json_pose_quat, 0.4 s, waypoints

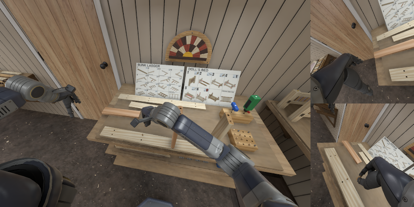R 449 128 1043, 2 16 -99, 83 55 11, 0, tips 15 37 124, 16 55 126, 6 44 65, -10 41 57, -22 41 52. L 440 501 1095, 0 0 -100, -93 -38 0, 92, tips 15 8 124, 21 -97 127, 4 -102 125, -12 -102 122, -28 -101 104. Base. Head 10 44. Camera 114 17 1518, 71 13 -69, 18 -98 0
{"right": {"position": [0.449, 0.128, 1.043], "rotation": [0.026, -0.469, -0.880, -0.076], "gripper": 0.000, "thumb": [0.015, 0.037, 0.124], "index": [0.016, 0.055, 0.126], "middle": [0.006, 0.044, 0.065], "ring": [-0.010, 0.041, 0.057], "little": [-0.022, 0.041, 0.052]}, "left": {"position": [0.440, 0.501, 1.095], "rotation": [0.002, 0.830, -0.558, 0.000], "gripper": 0.092, "thumb": [0.015, 0.008, 0.124], "index": [0.021, -0.097, 0.127], "middle": [0.004, -0.102, 0.125], "ring": [-0.012, -0.102, 0.122], "little": [-0.028, -0.101, 0.104]}, "base": [0.000, 0.000, 0.000], "head": [0.181, 0.763]}

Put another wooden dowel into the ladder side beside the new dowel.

{"right": {"position": [0.453, 0.157, 0.948], "rotation": [0.007, -0.516, -0.856, -0.023], "thumb": [0.016, 0.044, 0.122], "index": [0.017, 0.048, 0.123], "ring": [-0.011, 0.042, 0.057], "little": [-0.021, 0.041, 0.052]}, "left": {"thumb": [0.016, 0.008, 0.124], "index": [0.021, -0.101, 0.125], "ring": [-0.012, -0.102, 0.121], "little": [-0.028, -0.101, 0.105]}}
